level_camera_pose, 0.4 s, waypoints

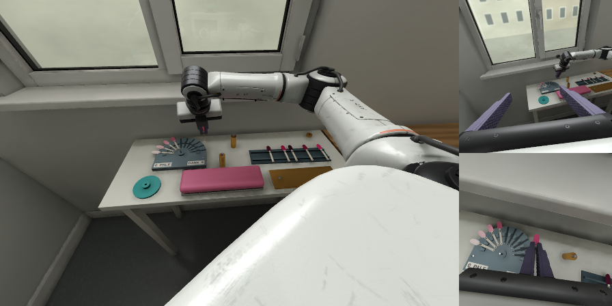R -103 364 494, -9 87 48, 98 0 18, 6. L -347 102 -34, 4 33 94, 100 -2 -4, 128. Base. Head -40 45. Camera 469, 0 71 71, 100 0 0
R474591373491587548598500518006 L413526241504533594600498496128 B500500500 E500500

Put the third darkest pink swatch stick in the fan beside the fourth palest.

R448595379488587549597500523000 L413526241505533594600498496128 E501500
